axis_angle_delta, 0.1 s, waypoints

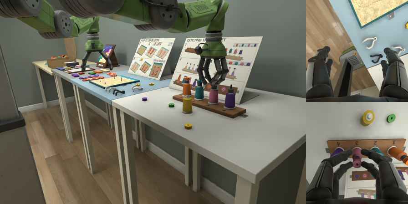R 565 -145 113, 0 0 -100, 4 100 0, 18, tips 19 -17 146, 18 17 146, -18 17 146, -18 -18 147. L 361 442 135, 0 0 -100, 86 -52 0, 126, tips 18 74 147, 18 -74 147, -18 -74 147, -18 74 147. Base. Camera -92 -604 297, 59 74 -32, 77 -63 -5

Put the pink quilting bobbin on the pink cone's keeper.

right position: 0.0 0.0 -0.4; rotation: 0.28 0.84 -0.47 0.7; gripper: 1.8; thumb: 0.0 0.0 0.0; index: 0.0 0.0 0.0; middle: 0.0 -0.7 -0.3; ring: 0.0 0.7 -0.3
left position: 0.0 0.0 0.1; rotation: -0.04 0.54 -0.84 0.3
base: 0.1 0.0 0.0
